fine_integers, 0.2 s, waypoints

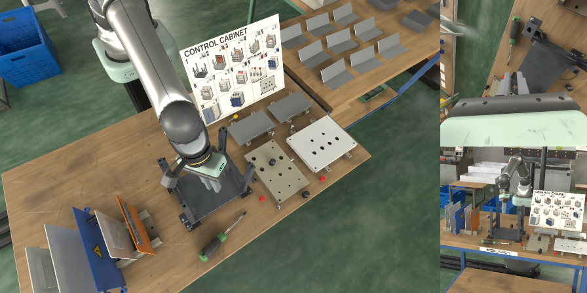R 778 5 204, 35 9 -93, -79 -50 -35, 14. Base. Camera 935 -80 750, -40 26 -88, 52 85 2
77793,532,20371,-24929,14003,-3798,1400,0,0,0

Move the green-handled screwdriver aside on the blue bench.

80371,43,16445,-23246,15719,-4201,1400,0,-20,0
